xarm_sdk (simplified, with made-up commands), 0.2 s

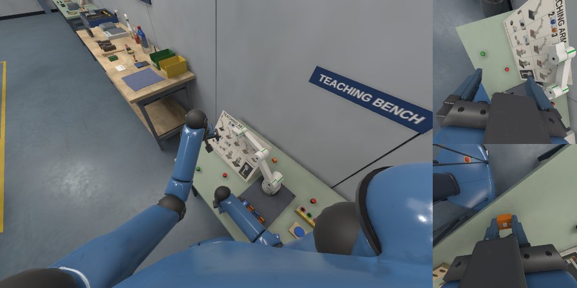R 328 -86 833, 0 0 -100, 100 5 0, 29. L 568 -56 1162, 30 -17 -94, -3 -99 17, 94. Base. Camera 103 -14 1748, 59 -11 -80, -19 -98 0
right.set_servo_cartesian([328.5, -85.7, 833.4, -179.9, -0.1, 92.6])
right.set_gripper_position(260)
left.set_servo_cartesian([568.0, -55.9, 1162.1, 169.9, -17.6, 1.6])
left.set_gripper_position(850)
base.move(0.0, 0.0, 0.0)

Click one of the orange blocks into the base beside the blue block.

right.set_servo_cartesian([328.7, -85.7, 844.9, -179.8, -0.1, 92.6])
right.set_gripper_position(2)
left.set_servo_cartesian([567.9, -56.1, 1162.4, 169.9, -17.6, 1.6])
base.move(0.0, -0.1, 0.0)
